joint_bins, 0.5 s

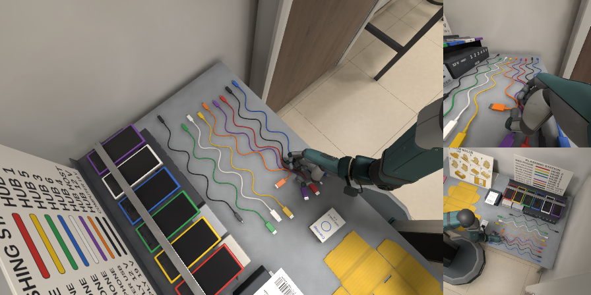R joints -30 77 116 -66 56, 461 275 20, 13 65 -74, 98 -20 0, 12, tips 17 28 106, 17 66 107, 6 43 74. Torso joints 814. Base. Camera 468 499 719, 27 -16 -95, -64 -77 -5

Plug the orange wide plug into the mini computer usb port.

117 132 110 141 128 35 128 128 128 128 128 128 128 128 128 128 128 128 128
